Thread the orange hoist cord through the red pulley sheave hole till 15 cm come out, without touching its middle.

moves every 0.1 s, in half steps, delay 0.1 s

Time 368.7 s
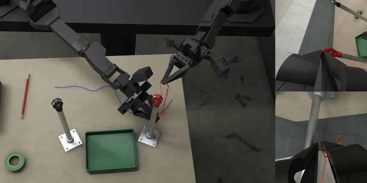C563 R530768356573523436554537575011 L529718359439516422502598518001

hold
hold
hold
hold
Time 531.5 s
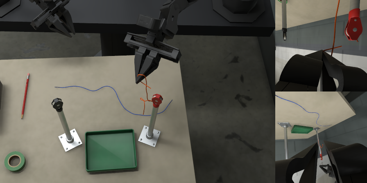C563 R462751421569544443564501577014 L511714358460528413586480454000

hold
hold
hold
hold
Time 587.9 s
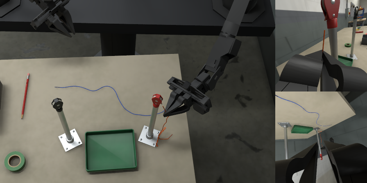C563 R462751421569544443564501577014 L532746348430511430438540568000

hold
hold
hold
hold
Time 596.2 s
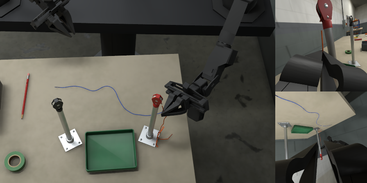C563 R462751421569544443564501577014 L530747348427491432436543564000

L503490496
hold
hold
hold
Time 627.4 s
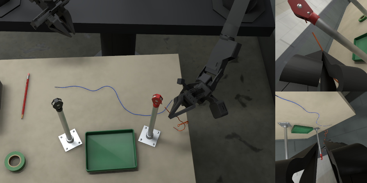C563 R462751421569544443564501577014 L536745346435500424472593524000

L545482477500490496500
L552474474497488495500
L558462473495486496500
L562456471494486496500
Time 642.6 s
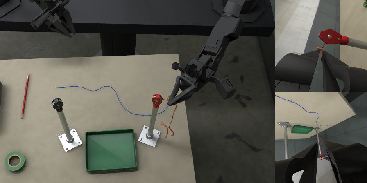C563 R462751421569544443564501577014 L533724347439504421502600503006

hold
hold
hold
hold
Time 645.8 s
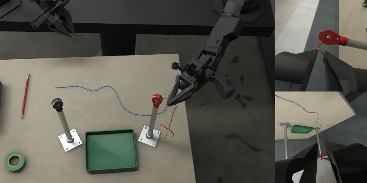C563 R462751421569544443564501577014 L532724347438505421503600504014

L518432500
L518434500489498505500
L508432503
L499434507
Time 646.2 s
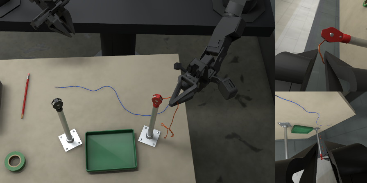C563 R462751421569544443564501577014 L534723346439504421503600504014

L495440507
L493446508491500505500
L491450509
L492458506493500504500
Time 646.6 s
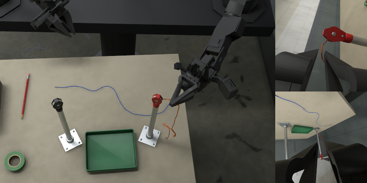C563 R462751421569544443564501577014 L534723346439504421502600504014

L491462505
L491468505495502503500
L492470502
L492474502
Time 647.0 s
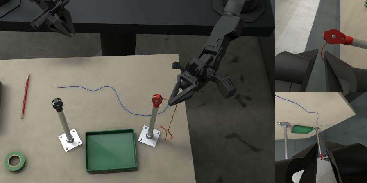C563 R462751421569544443564501577014 L533722347439504421502600504014

hold
L492476502496500500500
hold
hold
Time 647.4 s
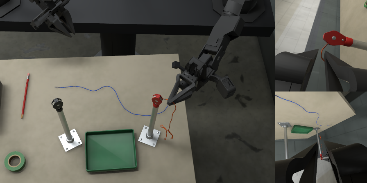C563 R462751421569544443564501577014 L532722347439504421502600504014

hold
hold
L498474501
hold
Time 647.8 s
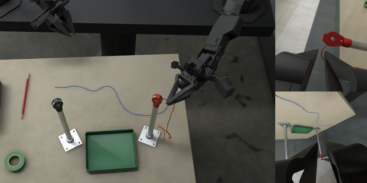C563 R462751421569544443564501577014 L532723347439505421502600504014

hold
L498474501495500503500
hold
hold
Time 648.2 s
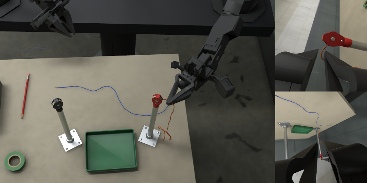C563 R462751421569544443564501577014 L532722347439505421502600504014

hold
hold
hold
hold
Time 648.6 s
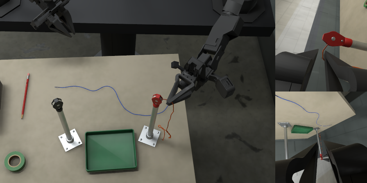C563 R462751421569544443564501577014 L532722347439505421502600504014

hold
hold
hold
hold
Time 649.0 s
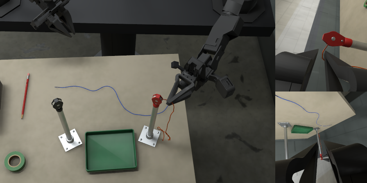C563 R462751421569544443564501577014 L532722347439505421502600504014

hold
hold
hold
hold
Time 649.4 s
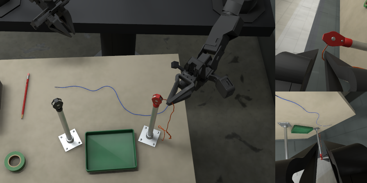C563 R462751421569544443564501577014 L532722347439505421502600504014

hold
hold
hold
hold
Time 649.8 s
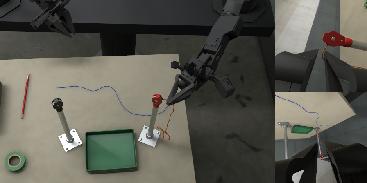C563 R462751421569544443564501577014 L532722347439505421502600504014

hold
hold
hold
hold
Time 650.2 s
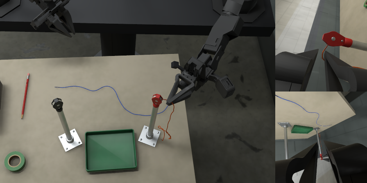C563 R462751421569544443564501577014 L532722347439505421502600504014

hold
hold
hold
hold
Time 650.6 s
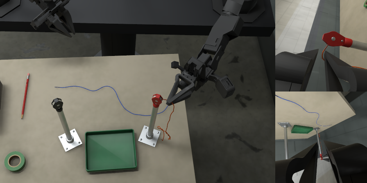C563 R462751421569544443564501577014 L532722347439505421502600504014

hold
hold
hold
hold
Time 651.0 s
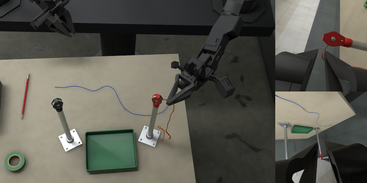C563 R462751421569544443564501577014 L532722347439505421502600504014

hold
hold
hold
hold
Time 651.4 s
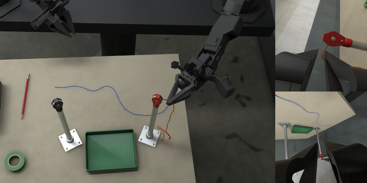C563 R462751421569544443564501577014 L532722347439505421502600504014

hold
hold
L495478503495502503496
L494480505496502502500
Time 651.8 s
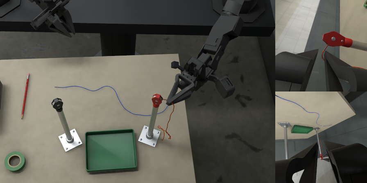C563 R462751421569544443564501577014 L532722347439505421502600504014

L490484507
L488488508498502501500
L488492511
L489496510498500501500
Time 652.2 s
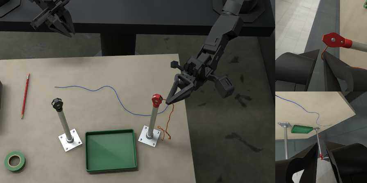C563 R462751421569544443564501577014 L531722347439504421502600504010

L492498506
L494496505
L496496505
hold
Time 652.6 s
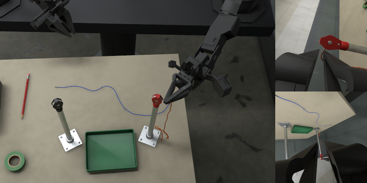C563 R462751421569544443564501577014 L530724348439505421502600504010

hold
hold
hold
hold
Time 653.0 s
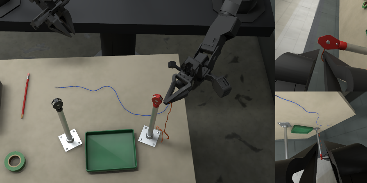C563 R462751421569544443564501577014 L530724348439505421502600505010

hold
hold
hold
L497486504496502502490
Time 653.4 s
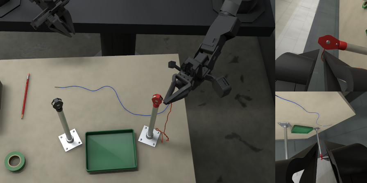C563 R462751421569544443564501577014 L530724348439505421502600505010

hold
L497488504498500501500
L496482505
L496484505
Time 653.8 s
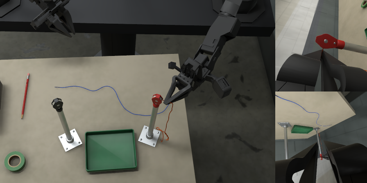C563 R462751421569544443564501577014 L530725348439506421503600505001

L496484505
hold
L495484503
hold
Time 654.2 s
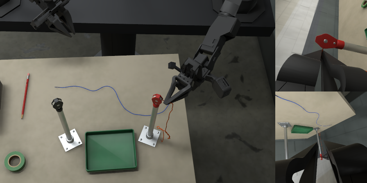C563 R462751421569544443564501577014 L531726348439506421503600505001

hold
hold
hold
hold
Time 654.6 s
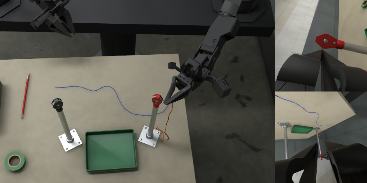C563 R462751421569544443564501577014 L531726348439506421503600505001

hold
L504484498496500502500
L512484492497498504500
L520484487497496504500
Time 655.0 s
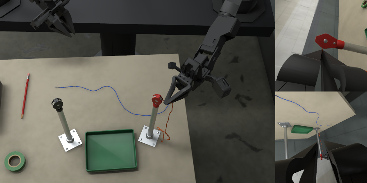C563 R462751421569544443564501577014 L531726348439506421503600505001

L528484481499494503500
L536484475499490503500
L547484469499488503500
L555484463499486503500
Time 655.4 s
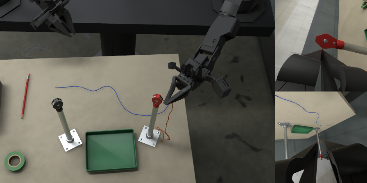C563 R462751421569544443564501577014 L531726348440506420502600507001

L564484458499486503500
L575484453499484503500
L584486448499482503500
L594486443499480503500
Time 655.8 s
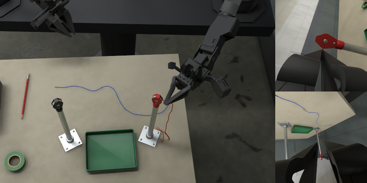C563 R462751421569544443564501577014 L531726348440507420501600508001

L602486439499478503500
L603486438
hold
hold
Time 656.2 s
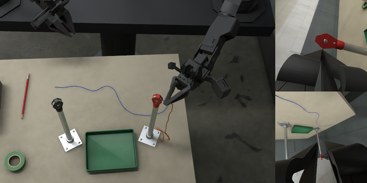C563 R462751421569544443564501577014 L531726347440507420501600508001

hold
hold
hold
hold
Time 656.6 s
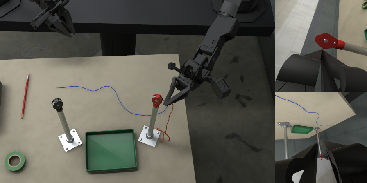C563 R462751421569544443564501577014 L531726347440507420501600508001

hold
hold
hold
hold
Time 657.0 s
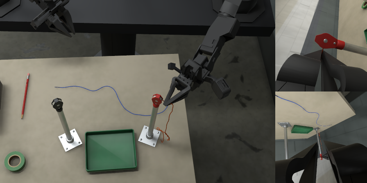C563 R462751421569544443564501577014 L531726347440507420501600508001

L604486440499476503500
L606486439
L608488438
L609488436500476504500
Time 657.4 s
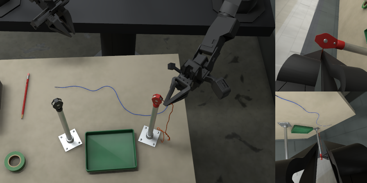C563 R462751421569544443564501577014 L530726347440507420500600508001

L610488435
L613488431
L613488431502474504500
L614490433502474504500
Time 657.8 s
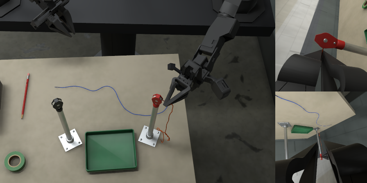C563 R462751421569544443564501577014 L531726347441507420499600509000

L617488434
L618490433
L618490433500476504500
L620490432
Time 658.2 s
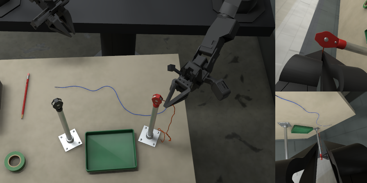C563 R462751422569544443564501577014 L531727346441508419498599510000

hold
L619490435499476503500
hold
hold
